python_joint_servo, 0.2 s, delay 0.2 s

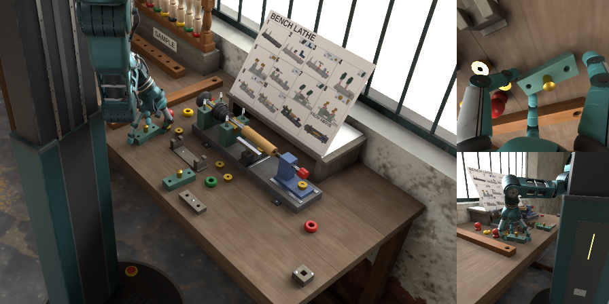R joints -127 15 76 -39 -99 -80, -83 337 22, 0 0 -100, -92 -39 0, 94, tips 0 -36 153, 81 47 148, -32 18 152. Torso joints 789. Base. Camera 812 -753 1093, -37 68 -64, 84 53 7
arm.servo_j([-2.208, 0.261, 1.328, -0.687, -1.733, -1.402])
arm.gripper.move(0.094)
arm.move_thumb(0.000, -0.036, 0.153)
arm.move_index(0.081, 0.047, 0.148)
arm.move_middle(-0.032, 0.018, 0.152)
torso.move(0.789)
base.move(0.000, 0.000, 0.000)

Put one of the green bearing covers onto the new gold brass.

arm.servo_j([-2.208, 0.260, 1.322, -0.687, -1.726, -1.397])
arm.gripper.move(0.080)
arm.move_thumb(0.000, -0.030, 0.153)
arm.move_index(0.068, 0.040, 0.153)
arm.move_middle(-0.028, 0.016, 0.152)
